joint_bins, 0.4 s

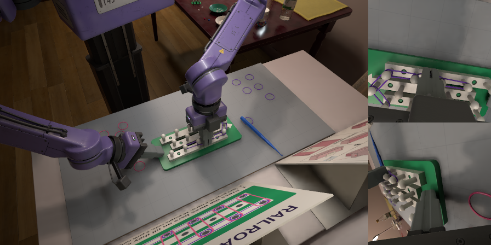R joints 72 68 70 108 -38 -27 -165, 444 -158 32, 20 76 -62, -15 -60 -78, 0. L joints 84 10 75 80 -77 -81 83, 510 -36 55, 13 -4 -99, -25 -97 1, 2. Torso joints 822. Base. Camera 760 -313 612, -48 38 -79, 64 77 -1

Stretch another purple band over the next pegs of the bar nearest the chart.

128 128 128 128 128 128 128 1 129 117 130 109 136 125 119 9 128 128 128 128
